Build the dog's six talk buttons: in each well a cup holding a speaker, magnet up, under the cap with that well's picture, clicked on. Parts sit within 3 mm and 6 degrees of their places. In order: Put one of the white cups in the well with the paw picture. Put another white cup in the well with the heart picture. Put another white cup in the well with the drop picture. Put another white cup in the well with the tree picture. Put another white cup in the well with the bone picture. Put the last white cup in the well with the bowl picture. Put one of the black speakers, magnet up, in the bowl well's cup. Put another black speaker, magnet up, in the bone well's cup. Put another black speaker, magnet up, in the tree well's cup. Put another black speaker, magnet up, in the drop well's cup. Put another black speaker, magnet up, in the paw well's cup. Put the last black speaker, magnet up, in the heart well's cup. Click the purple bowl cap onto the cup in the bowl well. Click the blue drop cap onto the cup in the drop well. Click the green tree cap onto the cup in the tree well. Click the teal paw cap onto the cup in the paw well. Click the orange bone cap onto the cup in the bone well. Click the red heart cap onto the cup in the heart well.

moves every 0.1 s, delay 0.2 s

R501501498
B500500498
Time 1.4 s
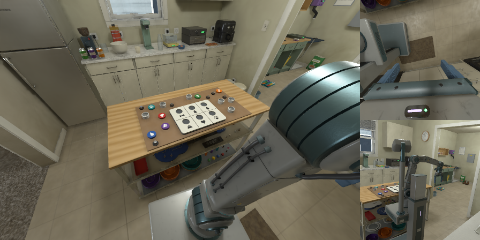C544 R632587282501600500595499531110e547518266

B500500491
B500500481
B500500469
B500500460
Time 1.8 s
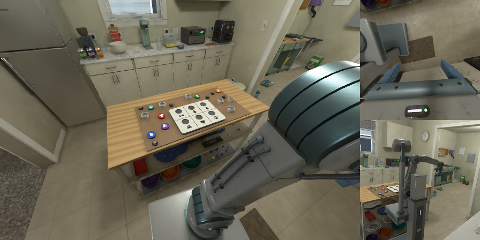C544 R632587282501600500595499531110e547518266

B500500452
R501501499 B499500441
B498500429
B497500420
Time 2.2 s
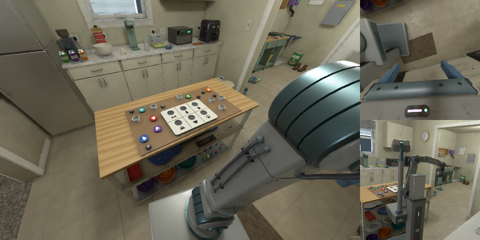C544 R632587282501600500595499531110e547518266

B498500416
R502502498 B499500414
B501500413
B502500412
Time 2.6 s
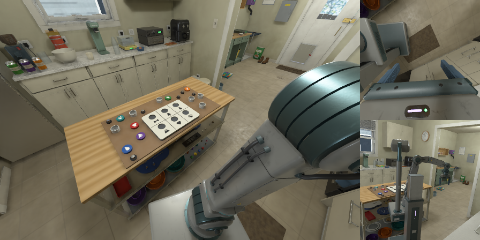C544 R632587282501600500595499531110e547518267

B502500411
B501500411
B501500411
B501500413
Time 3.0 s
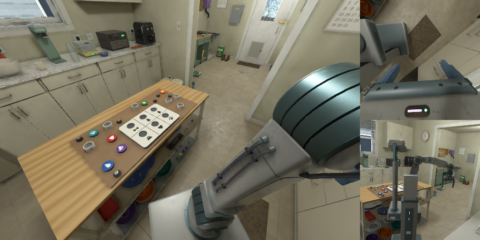C543 R636585287502600500595498531110e557518275

R511506512499500501500 B501500416
R507503506 B500500420
B500500425
B500500432
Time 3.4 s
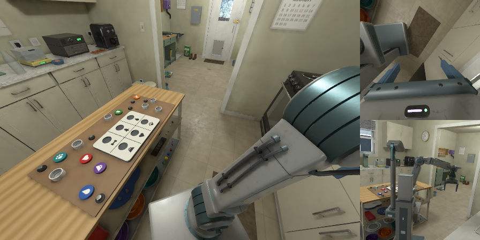C543 R639587291501600499595499531110e561519277

R497497494 B500500440
B499500448
B499500456
B500500465
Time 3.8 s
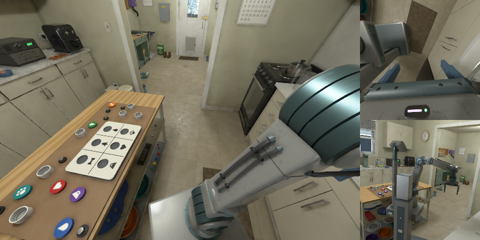C543 R636587288501600500595499531110e556518273

B501500477
B500500482
R490498510 B501500489
B509500491
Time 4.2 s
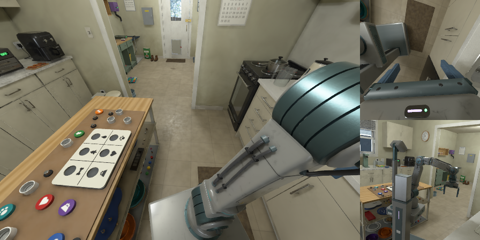C542 R632588292500600501595500531110e546518280

B524500487
B541499480
R508505502 B555499480
R526511499 B562500477
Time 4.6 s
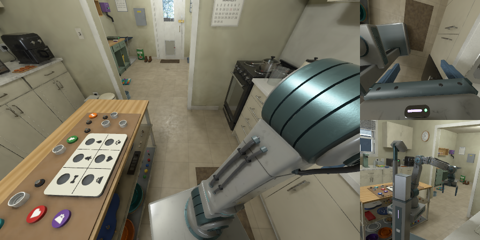C542 R630585294503600500595498531110e548517278

B560499468
B554498467
B544499471
B530499482
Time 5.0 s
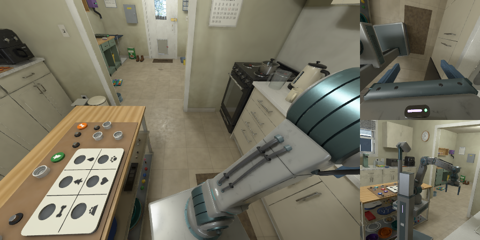C543 R640589292500600499595500531110e562520275

hold
R498499492 B502499496
B500499511
B504499522
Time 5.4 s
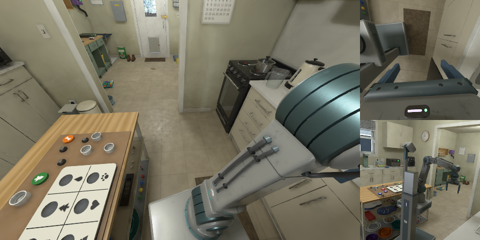C543 R636586288502600500595498531110e556518274

B507500532
R510505510 B510500539
B512500546
B513500552
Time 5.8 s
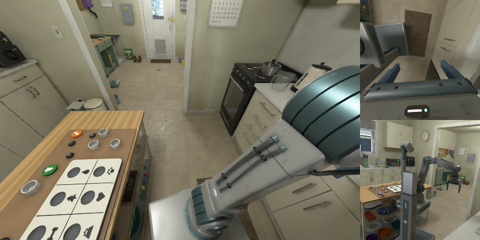C543 R639587292501600500595499531110e561519277

B515500559
R499499496 B516500565
B517501571
R501501500500499500500 B518501577
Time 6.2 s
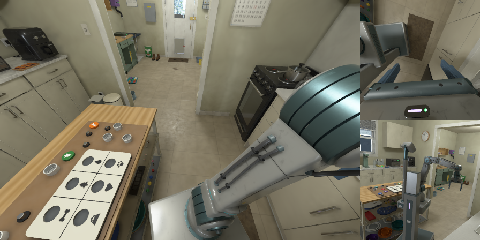C543 R637587290501600500595499531110e559519273

R503501502 B520501582
B521501585
B522502590
B523502593
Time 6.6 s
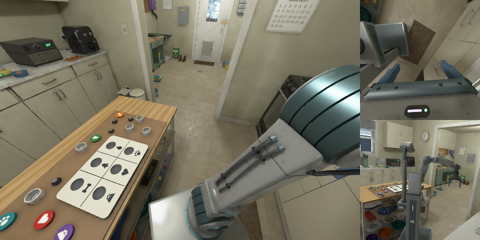C542 R639585292502600500595498532110e563518277

B523502594
B523502593
B523501595
B523501594
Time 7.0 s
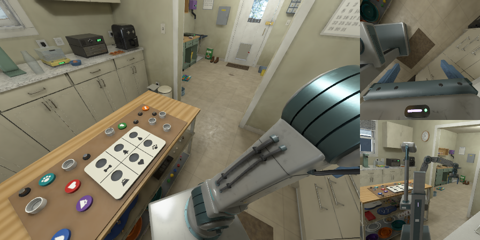C543 R638587291501600499595499532110e561519274

B523502593
B522502591
B522502588
B520502582
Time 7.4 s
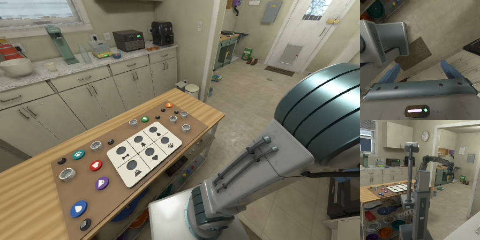C544 R633588285501600499595500532110e548518266

B519502577
B518502571
B517501565
B515501558
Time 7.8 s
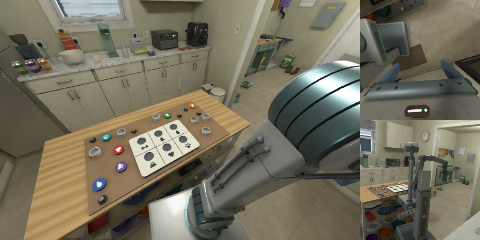C544 R633586284502600500595498532110e549518267

B512501550
B510501542
R494497507 B510501536
R503502498 B508501528
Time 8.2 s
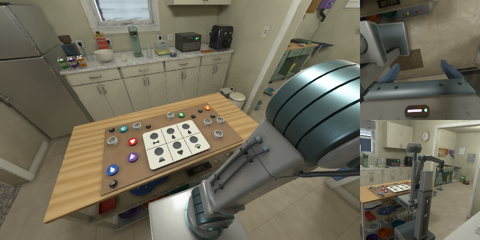C543 R630586289502600500595499532110e544517273

B506501519
B503501511
R501500498500501500500
hold
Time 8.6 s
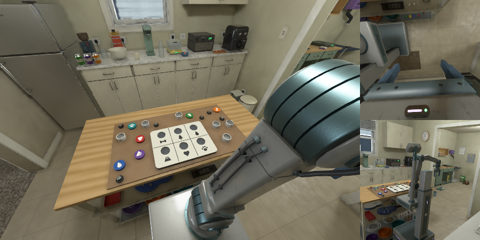C543 R630586289501600500595499532110e544517273

R500500499
hold
hold
R499500502500500500460 B500500500
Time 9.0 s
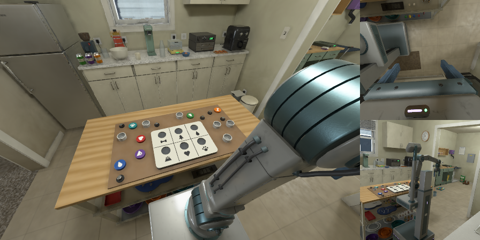C543 R630587289501600500595499531110e544517274

R498500507500500500460
R494500520500500500467
R489501535
R483506552
R479512563
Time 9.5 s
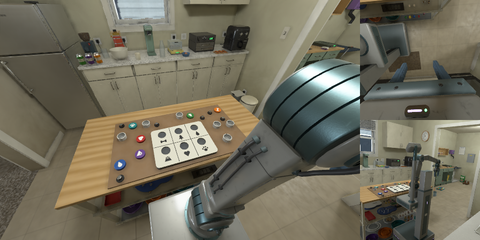C543 R628587294501600500595499531068e543517275

R477519569
R477525571
R477530571
R478533570
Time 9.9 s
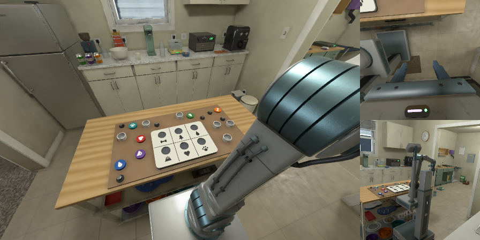C543 R620592319501600499595499531068e544517280

R478534570501501501500
R477534570e527513529
R477534571
R477534570
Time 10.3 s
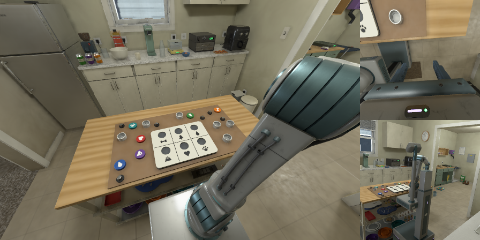C543 R611605348500600500595500530068e553521290

R478535570
R478535571
R478535570
R478534568
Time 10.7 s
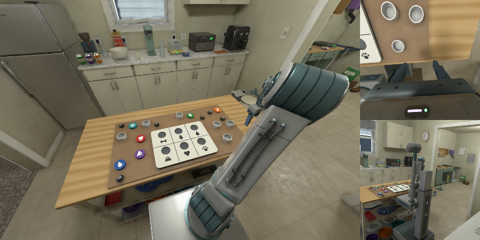C543 R602619376500600500595500530068e562530308

R481534559
R486533546
R493530528
R498524513
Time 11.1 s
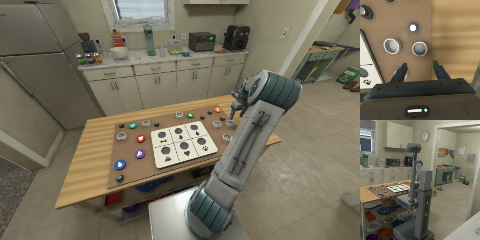C543 R594631399500600500595500530068e565540323

R500516504
R500510500500500500500
hold
hold
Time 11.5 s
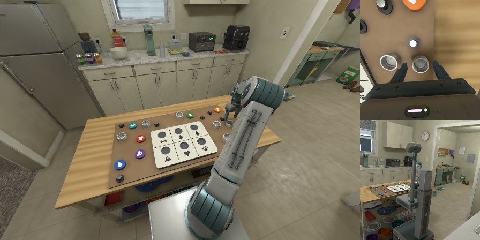C543 R591642407500600500595500530068e566548331

R501500500
hold
hold
R502501495
R503503490e505496493
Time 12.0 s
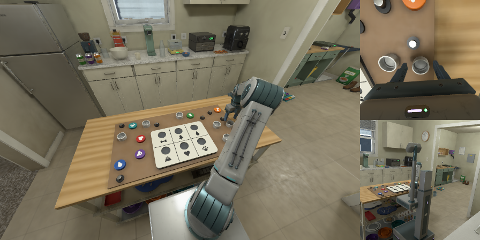C543 R591643407500600500595500530068e566548331

R504507488
R503511491
R502514495
R501512498
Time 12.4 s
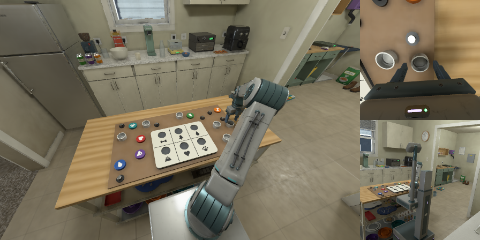C543 R593645404500600500595500530068e568547329

R500508499
R500505500
hold
R500501500
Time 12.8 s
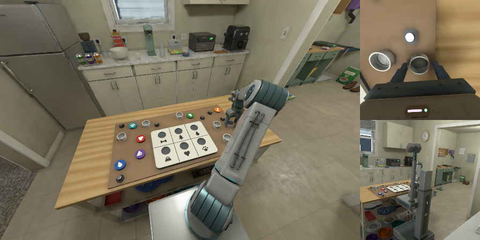C543 R593649403500600500595500530068e569549330

hold
R499500500500500500475
R500500500
hold
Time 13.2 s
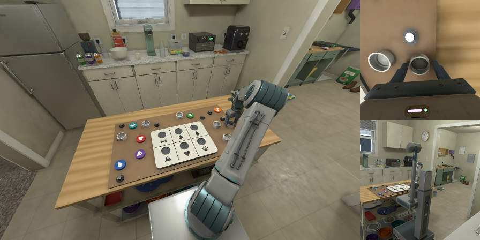C543 R593650403500600500595500530052e569549330

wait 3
R498490499
R494480496
R483470488
R471469480
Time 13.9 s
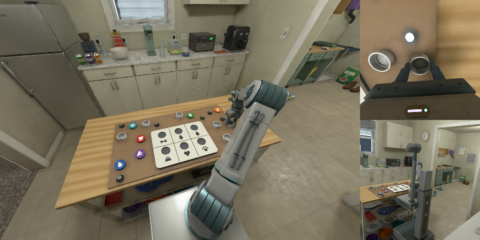C543 R593648403500600500595500530052e568547328

R457477470
R446489463
R441498459
R440499459
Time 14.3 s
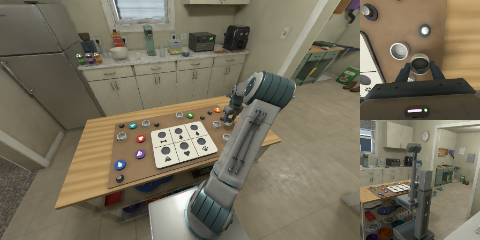C543 R582638395500600500595499530052e561537321

R441500459
R441499459
R444500461
R449500465
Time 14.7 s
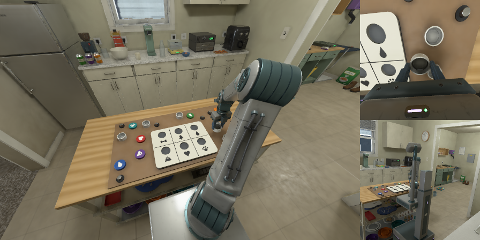C543 R556637377500600500595499530052e544524306

R462502473
R476503483
R488506492
R496509498
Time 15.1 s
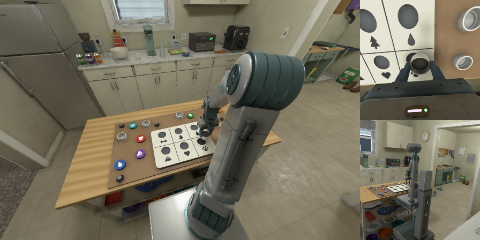C543 R539638365501600500595499530052e537520300

R500509500
R501506501
R500502500
hold
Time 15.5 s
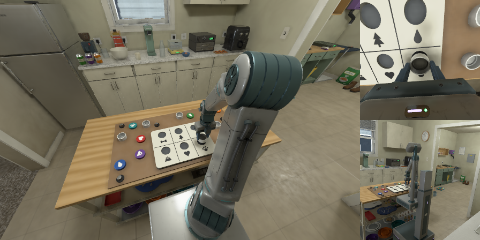C543 R535641363500600500595500530052e537520300

hold
R499504500
R499508500
R499511500e506504507
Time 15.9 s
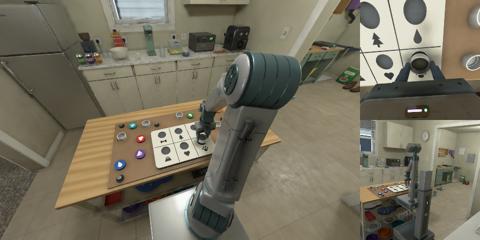C543 R535641363500600500595500530052e537521301

R499510500e506503506
R500509499
R500508500
R500506500
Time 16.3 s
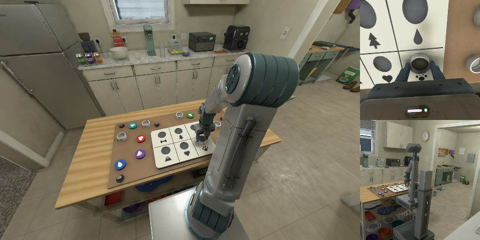C543 R535645363500600500595500530052e539522303

R500505500500501500516
hold
R500502499500500500500
hold
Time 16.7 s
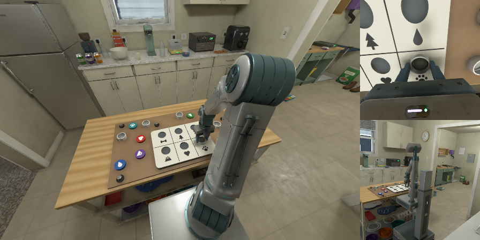C543 R535648363500600500596500529066e539522305

hold
hold
R500491501
R502483501
R509481502
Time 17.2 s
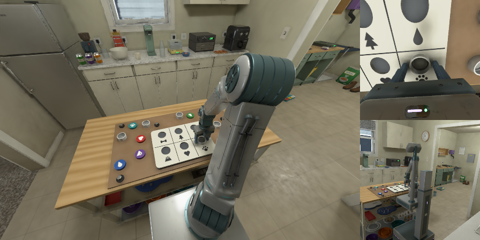C543 R535648362500600500595500530068e539522305

R520487503
R538494507
R555498509
R568500511
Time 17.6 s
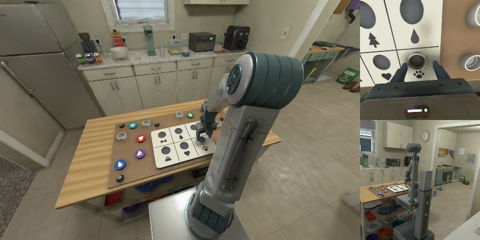C543 R539642363500600500595500530068e539521301

R571501512
R563501510
R549502508
R530504505
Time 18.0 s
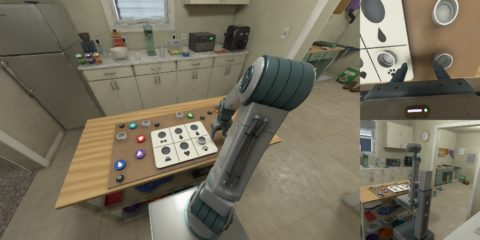C543 R567641368500600500595500530068e551525305

R514507503
R504507501
R501505500
hold
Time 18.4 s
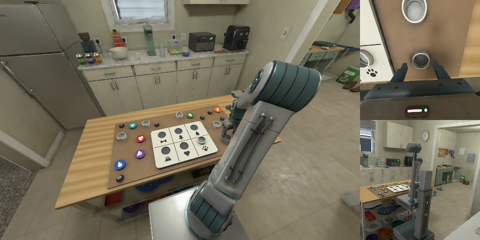C543 R578643370500600500595500530068e555527307

hold
R499500500
hold
hold
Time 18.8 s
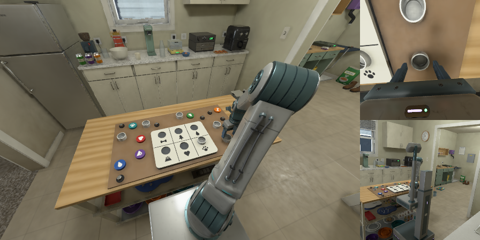C543 R578644370500600500595500530068e556528308

R500504500
R500508500
R500511500
R500512500
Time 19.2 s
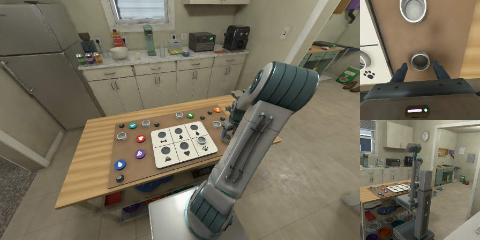C543 R578646370500600500595500530068e556528309

R500510500
R500507500e506503502
hold
hold
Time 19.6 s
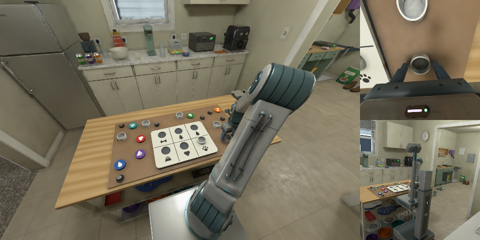C543 R578649370500600500595500530068e557529310

hold
R500500500500500500475
hold
hold
hold
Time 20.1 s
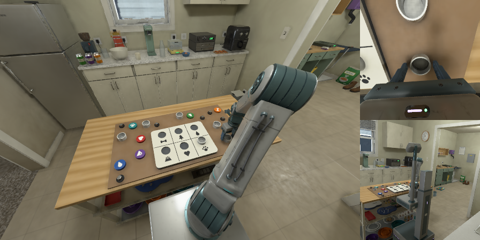C543 R578650370500600500595500530063e558530310

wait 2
R498490500
R494479499
R480468496
R464466492
